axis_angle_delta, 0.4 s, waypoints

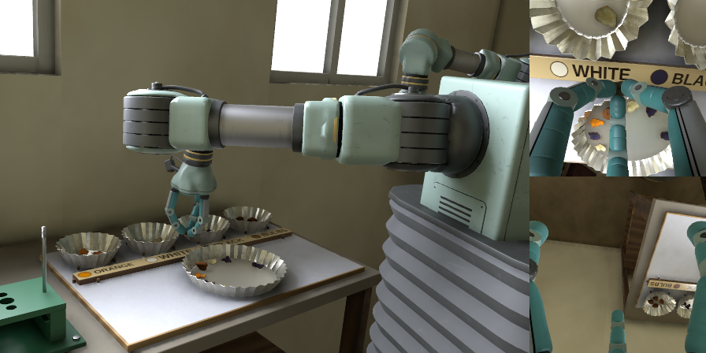R 448 -64 259, 0 0 -100, 0 100 0, 142, tips 0 -82 147, 71 41 147, -71 41 147. L 472 431 79, 8 6 -100, 83 -55 3, 8, tips 0 13 145, 9 -5 145, -10 -6 145. Base. Camera -560 646 468, 91 -33 -24, -32 -94 9

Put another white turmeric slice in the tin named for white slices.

right position: 0.0 0.0 0.0; rotation: 0.32 0.95 0.03 0.1
left position: 7.8 7.3 -1.5; rotation: 0.03 -0.22 0.97 17.1; gripper: 0.0; thumb: 0.0 -0.3 -0.1; index: -0.4 0.2 -0.2; middle: 0.4 0.2 -0.2
base: 0.0 0.0 0.0
